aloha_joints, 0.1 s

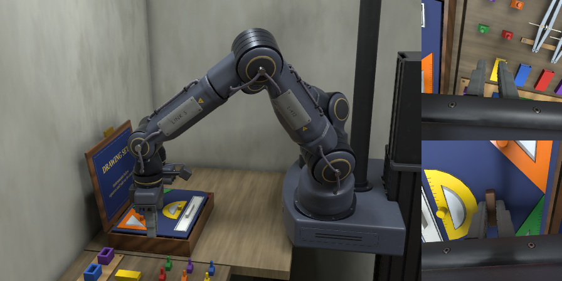R joints -49 77 -34 56 19 64 116, 531 132 71, 0 0 -100, 100 0 0, 11. L joints 20 29 4 96 -27 53 8, 462 362 121, 0 0 -100, -16 99 0, 16. Torso joints 485. Base. Camera 92 1321 695, 21 -92 -33, -98 -22 -3
[0.355, 0.500, 0.071, 1.672, -0.471, 0.920, 0.141, 0.14, -0.857, 1.349, -0.598, 0.975, 0.338, 1.117, 2.025, 0.10, 0.485, 0.000, 0.000, 0.000]

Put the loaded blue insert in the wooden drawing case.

[0.355, 0.500, 0.071, 1.673, -0.471, 0.919, 0.141, 0.14, -0.851, 1.358, -0.596, 0.973, 0.339, 1.110, 2.023, 0.00, 0.485, 0.000, 0.000, 0.000]
